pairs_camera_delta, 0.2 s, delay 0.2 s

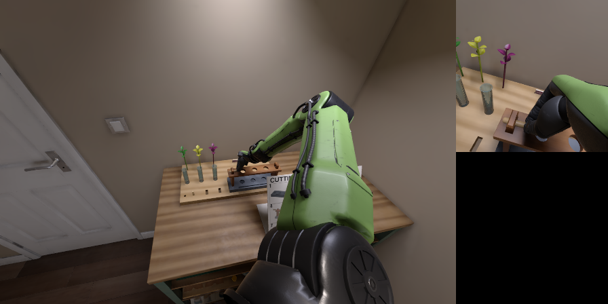R 52 83 843, -33 76 56, -6 -61 79, 0, tips 15 40 125, 17 51 126, 7 44 71, -10 41 63. Base. Head -49 40. Camera 764, 0 -76 -64

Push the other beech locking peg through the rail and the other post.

position x=+5 y=-3 z=-1 rotation rx=+0.5 ry=-1.7 rz=+0.5 thumb thumb_x=+0 thumb_y=+3 thumb_z=-1 index index_x=+1 index_y=-3 index_z=-1 middle middle_x=+0 middle_y=+0 middle_z=+0 ring ring_x=+0 ring_y=+0 ring_z=+0 | base forward=+0 left=+0 turn_left=+0.0
